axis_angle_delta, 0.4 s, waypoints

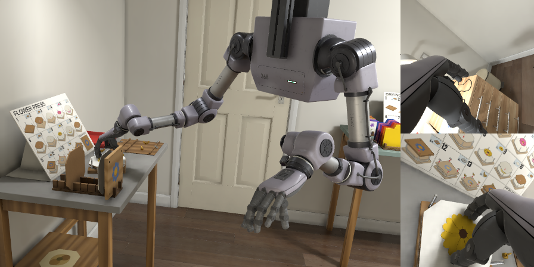R 442 -586 50, 0 0 -100, 52 -85 0, 73, tips 15 3 124, 24 90 125, 5 91 125, -11 40 66, -27 37 60. L 419 324 179, 23 18 -96, -97 9 -22, 96, tips 15 12 123, 26 -105 124, 5 -106 125, -16 -106 122, -40 -102 103. Base. Camera 1008 841 606, -57 -77 -28, -81 58 6

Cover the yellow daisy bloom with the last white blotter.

right position: 1.0 2.2 3.1; rotation: 0.39 0.22 0.89 1.6; gripper: 5.8; thumb: 0.0 0.9 0.0; index: -0.1 -1.0 0.0; middle: 0.0 -0.9 0.0; ring: 0.0 0.0 0.0; little: 0.0 0.0 0.0
left position: 0.0 0.0 0.0
base: 0.0 0.0 0.0
